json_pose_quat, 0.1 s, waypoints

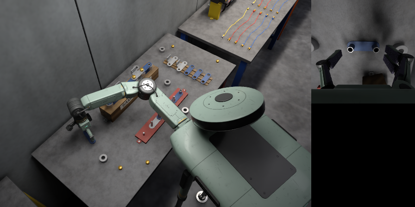R 648 401 54, 0 0 -100, 100 5 0, 109. Base. Camera -113 471 1259, 47 -33 -81, -58 -82 0
{"arm": {"position": [0.648, 0.401, 0.054], "rotation": [0.000, 0.689, 0.724, 0.000], "gripper": 0.109}, "base": [0.000, 0.000, 0.000]}

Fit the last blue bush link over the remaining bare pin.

{"arm": {"position": [0.649, 0.401, 0.024], "rotation": [0.000, 0.690, 0.724, 0.000]}}
